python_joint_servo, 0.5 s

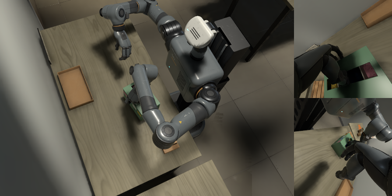R joints -7 70 28 124 -65 93 98, 348 -255 1009, 35 5 -93, -30 95 -7, 50, tips 17 14 124, 27 80 125, 6 80 125, -16 80 121. L joints 96 43 -77 123 -105 103 -62, 365 7 923, -12 4 -99, -92 -38 9, 24, tips 16 -19 108, 26 -74 109, 6 -45 64, -13 -42 57. Torso joints 562. Base. Camera 584 491 2158, -21 -35 -91, -92 39 6
right.servo_j([-0.124, 1.226, 0.492, 2.169, -1.131, 1.629, 1.716])
right.gripper.move(0.050)
right.move_thumb(0.017, 0.014, 0.124)
right.move_index(0.027, 0.080, 0.125)
right.move_middle(0.006, 0.080, 0.125)
right.move_ring(-0.016, 0.080, 0.121)
left.servo_j([1.678, 0.756, -1.351, 2.146, -1.826, 1.791, -1.077])
left.gripper.move(0.024)
left.move_thumb(0.016, -0.019, 0.108)
left.move_index(0.026, -0.074, 0.109)
left.move_middle(0.006, -0.045, 0.064)
left.move_ring(-0.013, -0.042, 0.057)
torso.move(0.562)
base.move(0.000, 0.000, 0.000)

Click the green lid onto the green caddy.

right.servo_j([-0.123, 1.226, 0.488, 2.166, -1.132, 1.628, 1.714])
left.servo_j([1.681, 0.779, -1.374, 2.136, -1.801, 1.731, -1.093])
left.gripper.move(0.009)
left.move_thumb(0.017, -0.022, 0.107)
left.move_index(0.026, -0.071, 0.108)
left.move_middle(0.006, -0.045, 0.063)
